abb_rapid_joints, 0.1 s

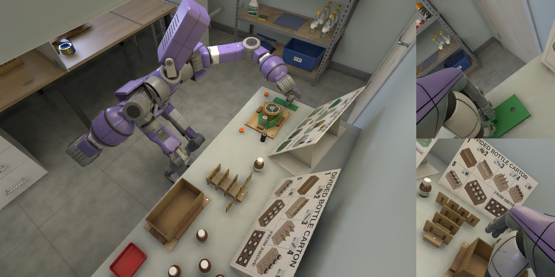R joints 154 83 -73 127 94 -97 44, 410 -305 238, 0 0 -100, 100 0 0, 96, tips 15 -12 123, 23 106 124, 6 106 125, -10 40 70. L joints 132 54 -102 84 61 -99 115, 588 415 18, 0 -1 -100, -6 -100 1, 1, tips 15 -36 124, 23 -52 125, 7 -51 125, -10 -43 56. Torso joints 261. Base. Camera 794 -569 935, -38 46 -81, 80 60 -3
T_ROB_R: MoveAbsJ [154.3,83.0,-72.6,127.2,94.1,-97.3,44.3], vmax, fine, tool0;
T_ROB_R: g_MoveTo 96.0;
T_ROB_R: Set_thumb [15.0,-12.2,123.0];
T_ROB_R: Set_index [23.2,105.5,124.3];
T_ROB_R: Set_middle [5.9,106.3,125.3];
T_ROB_R: Set_ring [-10.4,40.0,69.7];
T_ROB_L: MoveAbsJ [132.4,53.8,-101.7,83.5,61.2,-99.5,114.8], vmax, fine, tool0;
T_ROB_L: g_MoveTo 0.8;
T_ROB_L: Set_thumb [15.2,-35.7,123.6];
T_ROB_L: Set_index [23.4,-52.0,124.7];
T_ROB_L: Set_middle [6.5,-51.0,124.8];
T_ROB_L: Set_ring [-9.9,-43.0,55.9];
Set_torso [260.8];
Set_base [0.0,0.0,0.0];

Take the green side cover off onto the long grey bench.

T_ROB_R: MoveAbsJ [154.2,82.7,-72.7,127.3,94.0,-97.2,44.6], vmax, fine, tool0;
T_ROB_R: Set_thumb [15.0,-10.6,123.5];
T_ROB_R: Set_index [23.3,102.6,124.8];
T_ROB_R: Set_middle [5.9,104.8,125.3];
T_ROB_R: Set_ring [-10.4,40.0,66.3];
T_ROB_L: MoveAbsJ [132.3,53.7,-101.7,83.5,61.2,-99.4,114.8], vmax, fine, tool0;
T_ROB_L: g_MoveTo 0.0;
T_ROB_L: Set_thumb [15.3,-51.2,117.6];
T_ROB_L: Set_index [22.3,-45.9,122.2];
T_ROB_L: Set_middle [5.3,-41.4,119.6];
T_ROB_L: Set_ring [-9.9,-43.0,55.8];
